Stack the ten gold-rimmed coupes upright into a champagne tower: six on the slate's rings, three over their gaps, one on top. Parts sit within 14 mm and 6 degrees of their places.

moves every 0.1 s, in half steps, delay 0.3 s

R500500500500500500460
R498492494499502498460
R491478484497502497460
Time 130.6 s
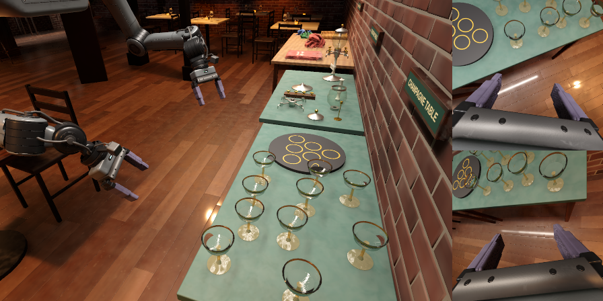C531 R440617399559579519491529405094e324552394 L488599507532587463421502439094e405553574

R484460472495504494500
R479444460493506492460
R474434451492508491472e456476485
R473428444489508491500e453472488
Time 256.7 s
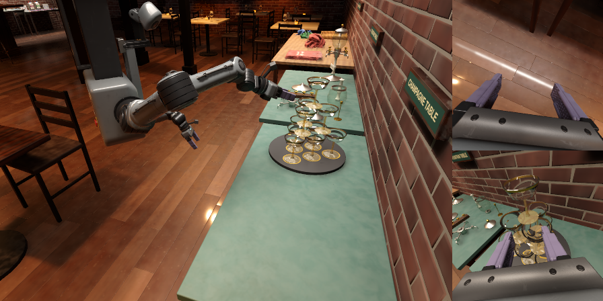C531 R567597515588539528531500405052e466562431 L452730644549587498492502400094e346683627

hold
hold
hold
hold
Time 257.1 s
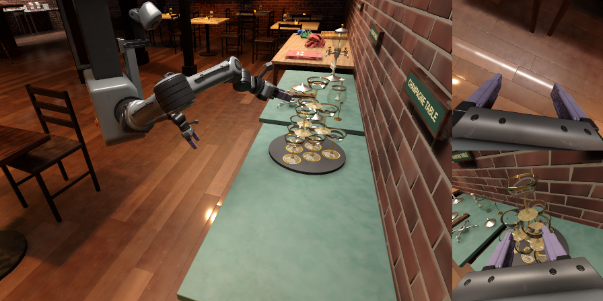C531 R565597514588540528530500405052e466563431 L452730644549587498492502400094e346683627

hold
hold
hold
hold
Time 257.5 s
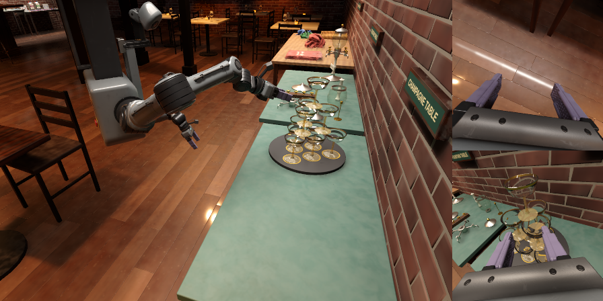C531 R565597514588540528530500405052e466563431 L452730644549587498492502400094e346683627

hold
hold
hold
hold
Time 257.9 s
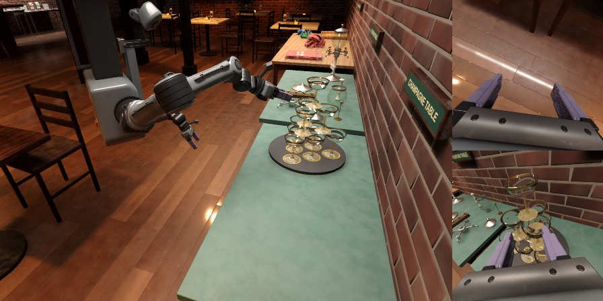C531 R565597514588540528530500405052e466563431 L452730644549587498492502400094e346683627

done
